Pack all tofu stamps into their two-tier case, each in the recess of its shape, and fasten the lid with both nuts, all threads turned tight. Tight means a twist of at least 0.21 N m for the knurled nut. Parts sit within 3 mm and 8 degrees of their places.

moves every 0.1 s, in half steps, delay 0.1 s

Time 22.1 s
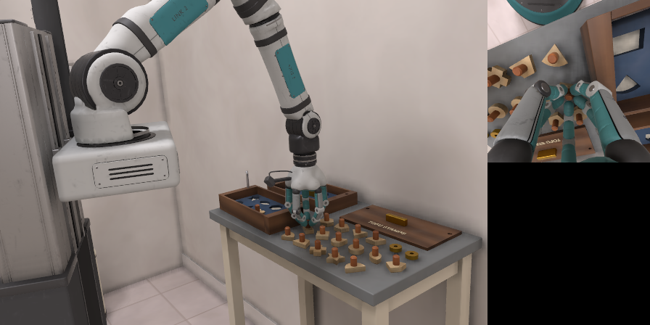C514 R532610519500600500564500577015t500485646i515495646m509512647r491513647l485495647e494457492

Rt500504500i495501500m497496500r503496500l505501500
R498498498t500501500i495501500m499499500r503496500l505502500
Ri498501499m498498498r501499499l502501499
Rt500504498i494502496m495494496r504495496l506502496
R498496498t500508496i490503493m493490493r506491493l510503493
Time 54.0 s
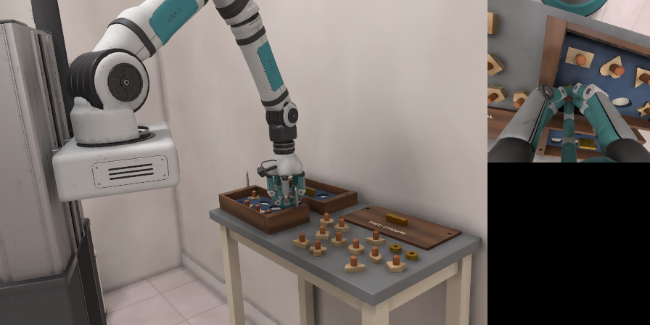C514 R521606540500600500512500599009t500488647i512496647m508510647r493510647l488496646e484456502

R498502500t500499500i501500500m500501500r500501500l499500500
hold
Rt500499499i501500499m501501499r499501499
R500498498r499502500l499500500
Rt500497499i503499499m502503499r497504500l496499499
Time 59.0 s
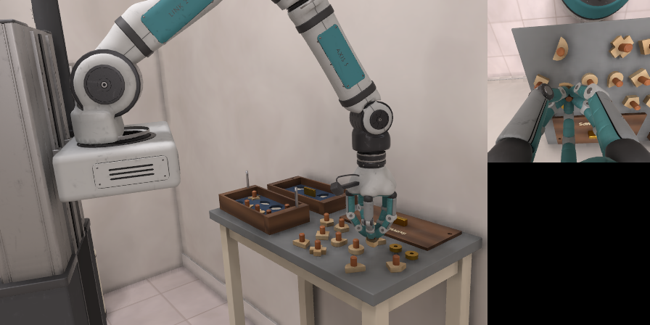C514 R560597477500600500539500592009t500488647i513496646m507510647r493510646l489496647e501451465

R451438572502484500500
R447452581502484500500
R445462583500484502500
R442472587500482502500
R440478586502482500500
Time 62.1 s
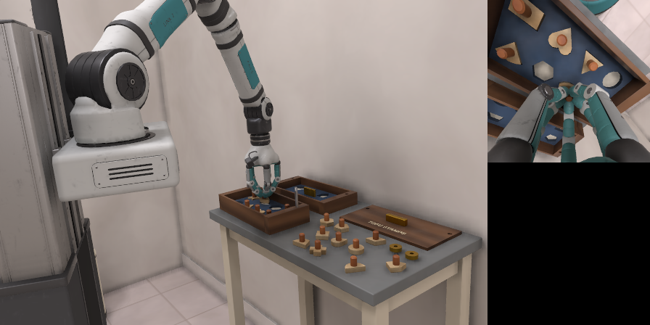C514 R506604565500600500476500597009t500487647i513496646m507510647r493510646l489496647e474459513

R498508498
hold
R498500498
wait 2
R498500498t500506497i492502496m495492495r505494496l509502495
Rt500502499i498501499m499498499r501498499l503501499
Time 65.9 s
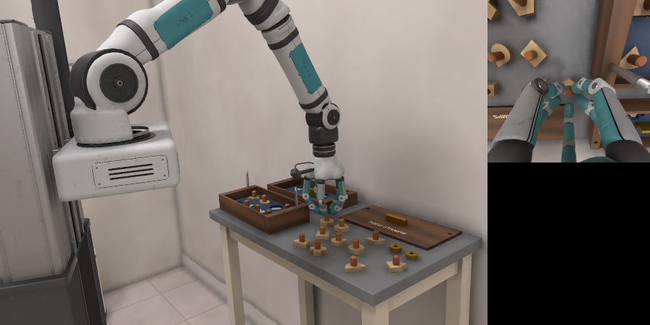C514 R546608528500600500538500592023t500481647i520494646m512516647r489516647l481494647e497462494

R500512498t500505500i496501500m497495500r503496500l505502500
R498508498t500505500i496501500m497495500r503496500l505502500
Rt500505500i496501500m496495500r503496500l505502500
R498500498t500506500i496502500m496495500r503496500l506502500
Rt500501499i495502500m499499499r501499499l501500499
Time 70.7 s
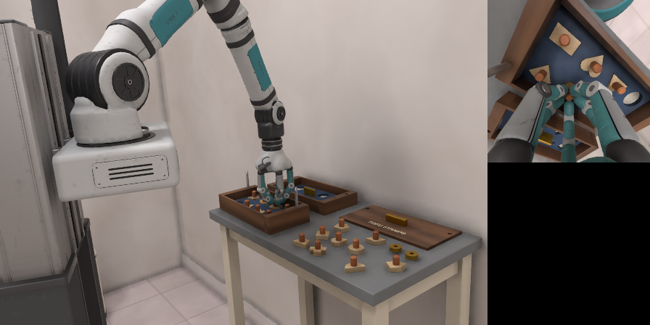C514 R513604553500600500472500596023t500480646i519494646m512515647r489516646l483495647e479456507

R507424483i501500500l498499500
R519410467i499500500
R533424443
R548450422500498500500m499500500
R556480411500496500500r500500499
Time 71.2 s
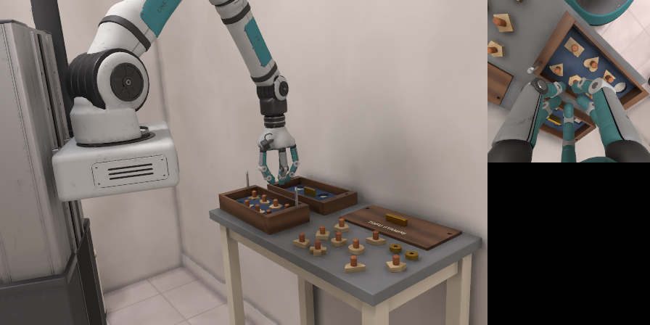C514 R519586543500600500472500596028t500478647i521493646m513518647r487518647l480493647e476443494

R557502407
R555520407498498500500
R556528409498498500500
R554532411500496500500
R554534411
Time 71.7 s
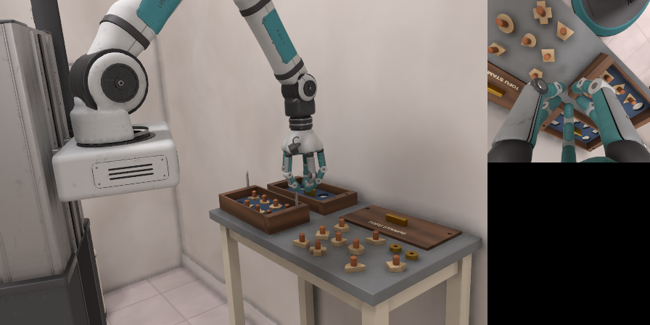C514 R534589519499600500470500595028t500478647i521493646m512518647r487518646l480493647e486444484

R553536408
R554538411498498498500
R554538411498496498500
R553536415
R546532423
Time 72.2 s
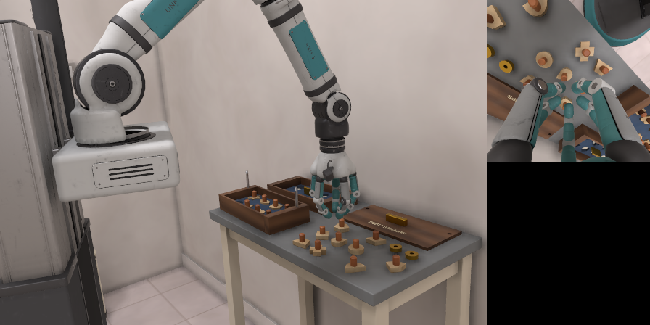C514 R549600494500600500467500594028t500478647i521493646m512518647r487518646l480493647e499452474

R536528440500498500500
R519520465
R505514487
hold
hold
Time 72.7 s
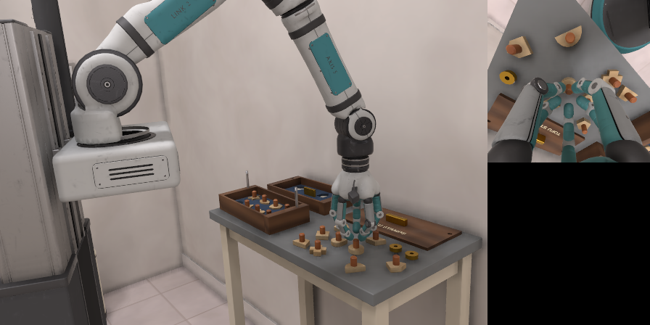C514 R555606484499600500466499594028t500478647i521493646m512518647r487518646l480493647e504456470

R498498500
hold
hold
hold
R498506498t500504500i497501500m498497500r502498500l503501500
R498514498t500506500i496502500m497495500r503497500l505502500
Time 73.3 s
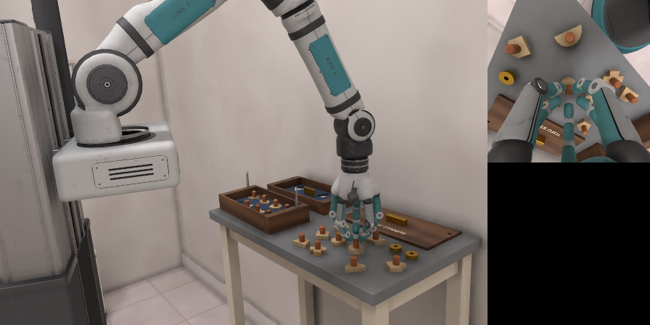C514 R555607484500600500466500594027t500479647i520493646m512518647r487518646l480493647e504457470

R498516500
R498514500t500506500i496502500m497495500r502496500l505502500
R498508498t500506500i496501500m497495500r502496500l505502500
R498504498t500506500i496501500m497495500r502496500l505501500
R498502498t500506499i495501500m498497499r503496500l506502499
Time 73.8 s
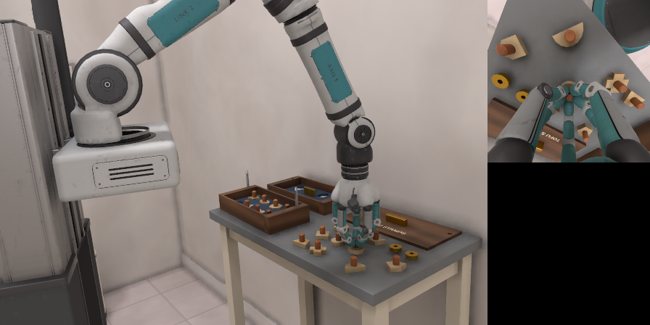C514 R555610484500600500466500594013t500487647i515495647m508512648r491513647l487496647e506459470

Rt500500499i495502500m499499499r503496500l506502500
Ri499500500r503496500l501500500
Rt500505498i496501498m496494497r502497498l505501497
R498496500t500509496i492503494m493490494r505494494l509503493
R496476499t500512495i487505492m491487492r507490492l514505491
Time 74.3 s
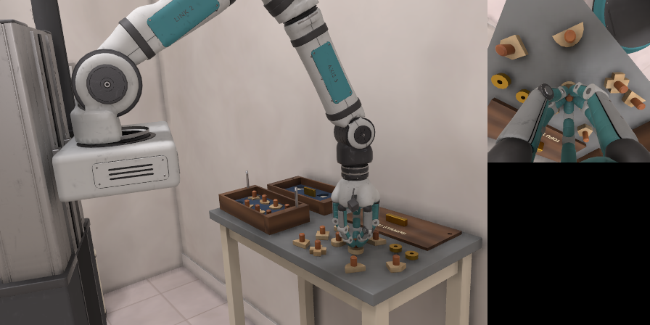C514 R555610484500600500466500594010t500488647i513496647m508511648r492511647l488496647e506459470

R493450505500498500500t500511494
R475432526500494500500i488504493l513503492
R456428548500492500500
R440438566500492500500
R432454574500492500500
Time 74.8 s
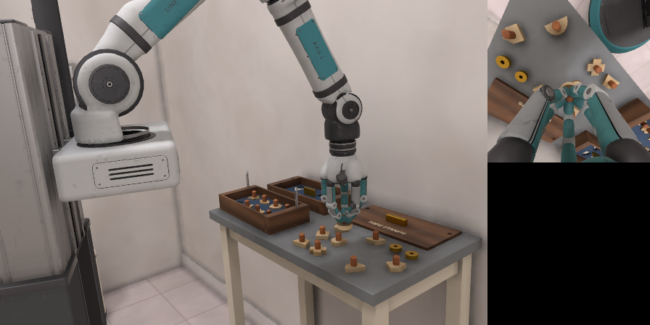C514 R547595494500600500461500592009t500489647i512496646m508511647r492511646l489497647e494447474

R429470580500490500500
R429478582500490500500
R427482582502492500500
R425486581502492502500
R425490581502490502500
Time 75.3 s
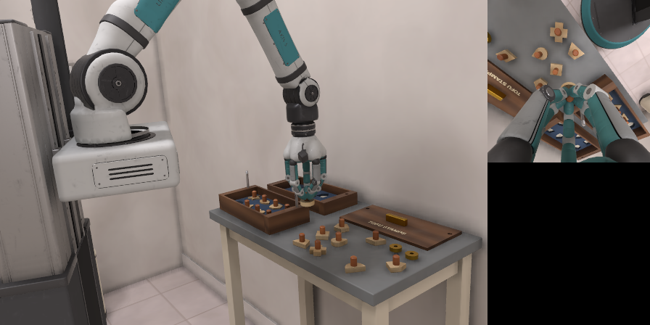C514 R528589517500600500454501589009t500489647i512496646m508511647r492511646l489497647e482441484

R427494583502490500500
R427496583502492500500
R425496583500492500500
R425498581500490502500
R427502582502490502500
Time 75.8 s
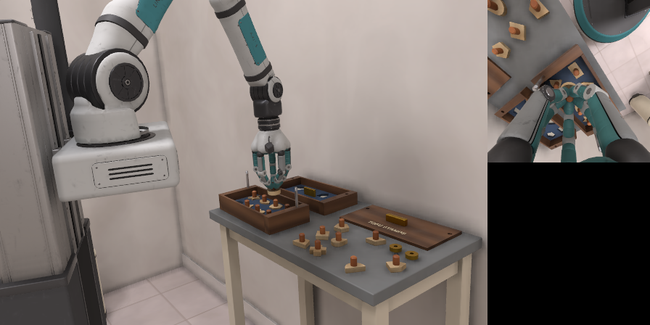C514 R508588541500600499446501584009t500489647i512496646m508511647r492511646l489497647e471442496

R427506582502492500500m492486492r507490493l512504493
R427510583502492500500
R427520580502492500500
R432530574502492500500
R446544557502492502500
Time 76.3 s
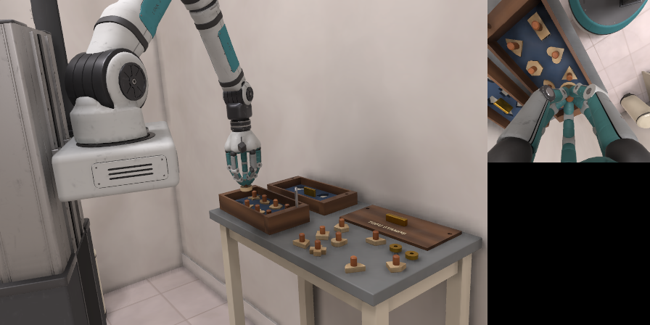C514 R489593563501600500440501580009t500489647i512496646m508511648r492511646l489497647e463448509

R464552536
R485540515502498500500
R495522503
hold
hold
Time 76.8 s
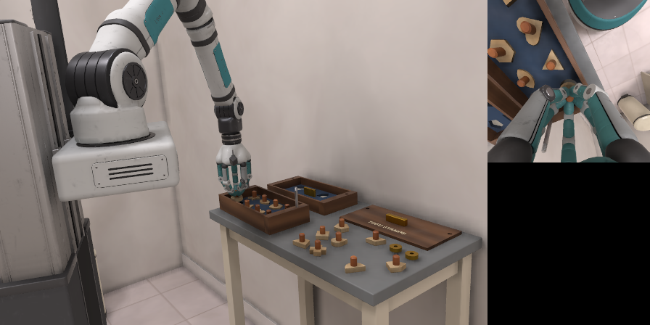C514 R484602569500600500438500578009t500489647i512496646m508511648r492511646l489497647e462455516

hold
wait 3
R498500498
R498502498
R500506498
R500508498
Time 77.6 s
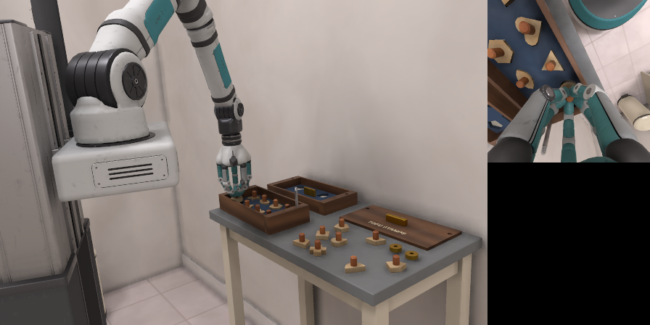C514 R484603569500600500438500578009t500489647i512496646m508511648r492511646l489497647e463455516

R498508498
R498508500t500509495m492486491
R498508500
hold
hold
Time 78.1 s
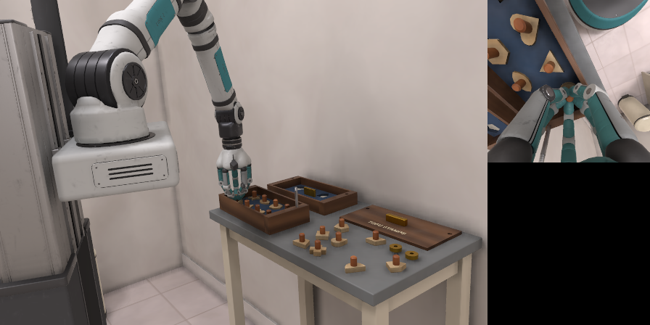C514 R484606569500600500438500578009t500489647i512496646m508511648r492510646l489497647e463457517

Rr507491493l511503493
R498500498t500504498i494502497m496493496r503496497l506502497
Rt500499500i501500500m500500501r500500501l500501500
R500500498m500501500r500501500l499500500
R500500498m501501500r500501500
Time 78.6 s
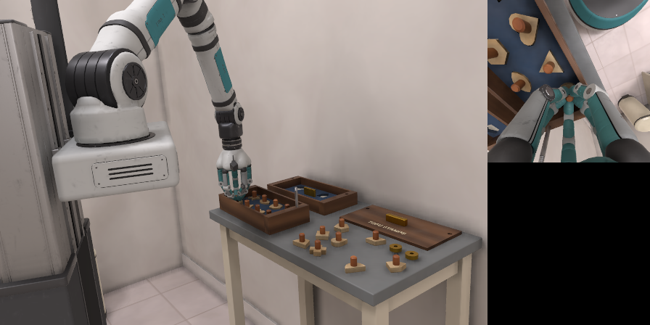C514 R485606569500600500438500578012t500487647i514496647m509512649r492511647l488497647e463457517

Rt500499499i501500499r499501499l499500499
R499498496m501501499l499499499
Rt500494500i506498500m503504499r496505500l495498500
R498492498t500491500i510496500m505506499r494509500l492497500
R498476498t500489500i516495501m506507499r491513500l490496500
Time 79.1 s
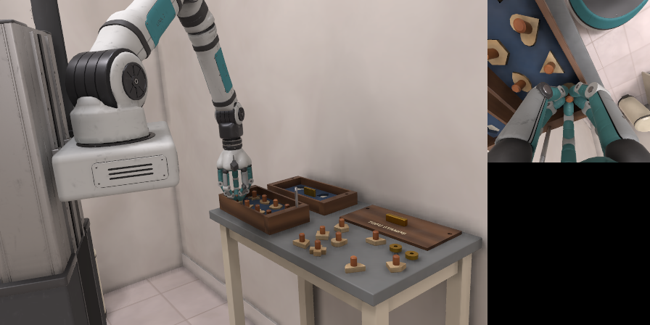C514 R485605569500600500438500578020t500482647i516495645m511515647r489514646l484495647e463457517

R502458498500502500500t500489500i519494501m506508500r489516500l489496500
R520442504500514500500t500489500i515495500m506509500r492512500l489496500
R541436510500530500500t500489500i510497500m507509500r494509501l488496500
R562448516500548500500t500490500i507498500m506509500r496506501l489497500
R576468519500564500500i503499501r498503501
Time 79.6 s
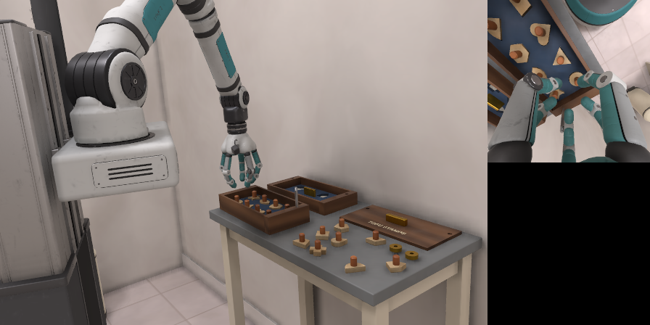C514 R493592571500600500456500590055t500466647i536488646m520527647r478531646l468490646e464451511

R586488521500572500500i500500501r499500501
R590502522500576500500r500499500l498499500
R591512522500578500500i499500500
R591516522500578500500
R590520522500578498500
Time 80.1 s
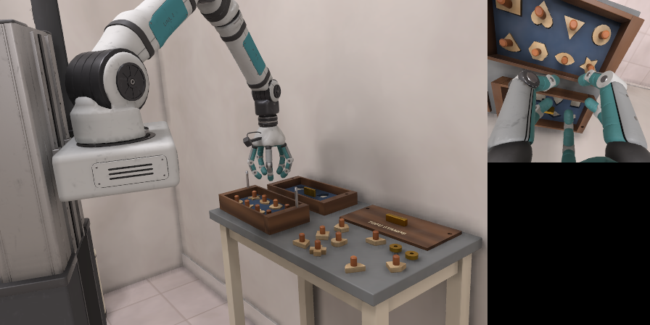C514 R518593577499600500526500597060t500462647i536488647m522531647r477531647l464488646e477462514

R588524521500578498500
R584526520500574498500
R578526519500568498500
R562528514500552498500
R545528509502534498500
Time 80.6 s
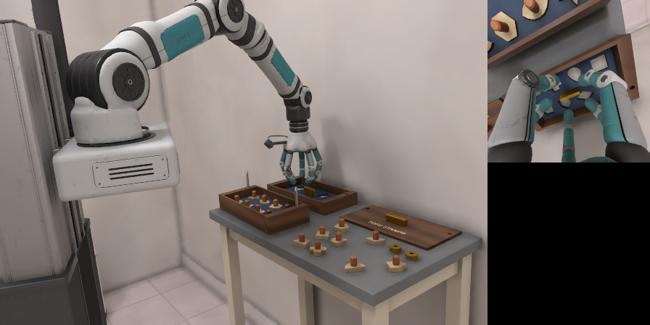C514 R540601582500600499579501562060t500462647i536488647m522531647r477531647l464488646e487480517

R522520504502518498500
R506510501
R498504500
R498500498
hold
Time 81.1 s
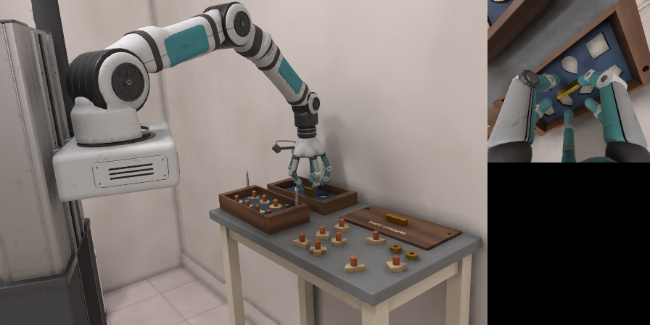C514 R543604583500600500583500555060t500462647i536488647m522531647r477531647l464488646e489484517

hold
R499512496t500502500i498501500m499498500r501499500l501500500
R499526496t500506500i495502500m497495500r503496500l504501500
R499528496
R499518496t500506500i495502500m497495500r503496500l504501500
R499510496t500506500i495502500m497495500r503496500l504502500
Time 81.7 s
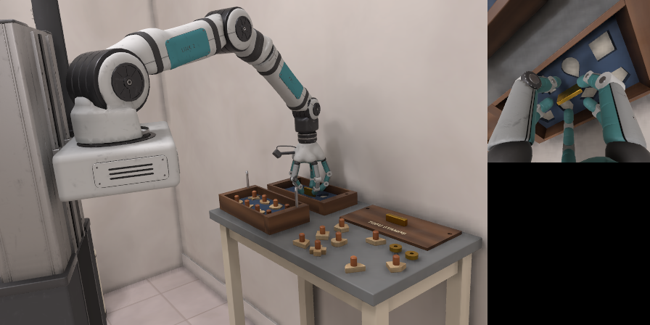C514 R543609583500600500583500555051t500468647i532490647m520527647r480528647l467489646e490488518

R498504498t500505500i495502500m496495500r503496500l504502500
Rt500506500i498501500m496495500r503496500l504502500
Rt500506500i500500499m496495500r503496500l504501500
Rt500505500m496495500r503496500l504501501
Rt500506500m496495500r503496500l502500500
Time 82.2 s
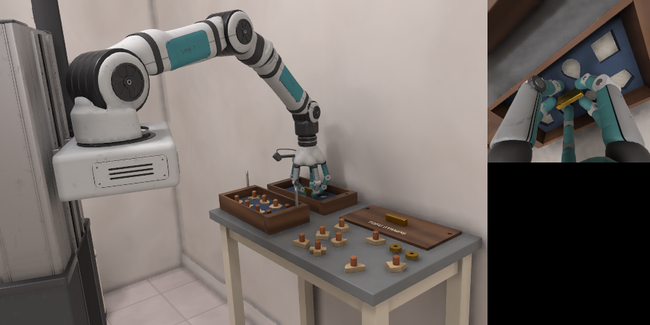C514 R543611583500600500583500555035t500476647i529490647m515520647r484522647l471491647e490489518

Rt500506500m496495500r503496500l499500500
Rt500506500m496495499r503496500l499500499
Rt500506500i500500501m496495500r503496500
Rt500506500m496495500r503496500
Rt500506500m497495500r503496500
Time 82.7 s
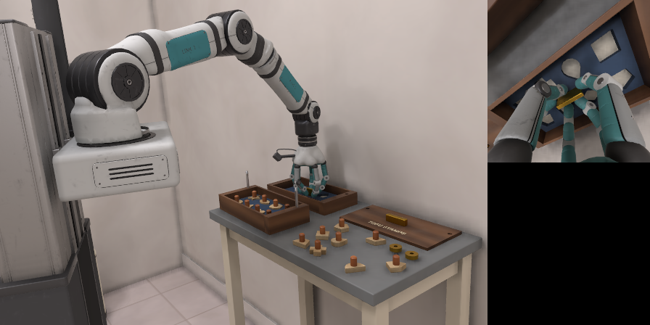C514 R543611583500600500583500555019t500485647i530490647m510513647r488517647l471490647e490489518

Rt500506499i500500499m496495499r503495499
Rt500506499m496494499r504495499
Rt500501499m499499499r503496500
Rr503496500
Rt500500499i501500500r503496500
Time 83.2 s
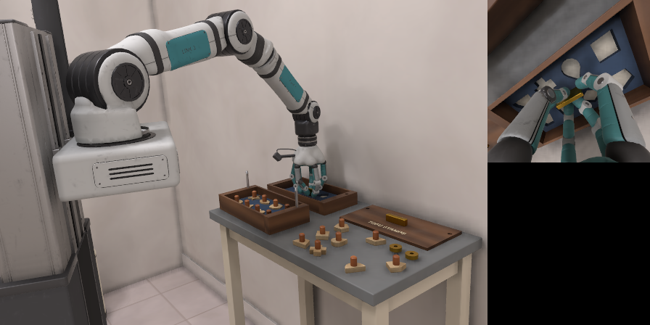C514 R543611583500600500583500555009t500489647i530490646m507511648r492511647l471490647e490488518

Rt500506497i494502498m494491495r504495496l506502498
Rt500516490i481507491m486480485r512484486l520507490
Rt500524483i469511482m480471474r518475475l531510481
Rt500526481i470512481m479469469r519473472l531512479
Ri485510490r519472471l516512489
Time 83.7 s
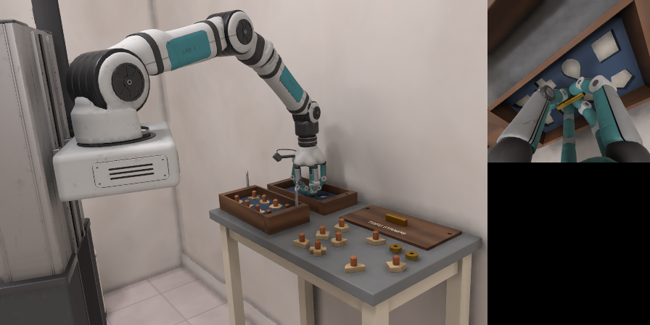C514 R543611583500600500583500555004t500492645i512491638m505509647r494509646l488491639e490488518

Rt500524483i495510497r520472471l507512495
Rr519472472
Rt500524482i496511497l506514495
R498486498
R498466498i496512497m480469469r519472471l505515495
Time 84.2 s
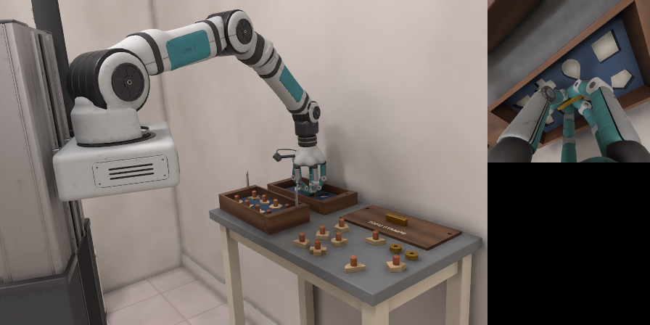C514 R543610583500600500583500555004t500492645i512492639m505510647r494510646l488492640e490488518

R493438495500500498500
R486412489t500524481i497512497m480468467r519471470l504516495
R473400481502502498500
R458408467i499513497m480467467r519470469l503517496
R441426456500502500500
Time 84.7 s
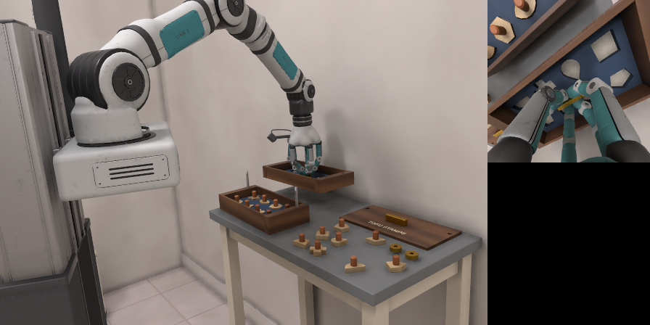C514 R537590579502600502584498555004t500493645i512492640m505510647r494510646l488492640e484467512

R429444447500502498500i500514497m480467466r518469468l501518496
R422458442
R418470439500502500500i501515498m480466465l500519496
R416480439500502500500
R416486439500502500500t500524482i502515499r518468467l499520497
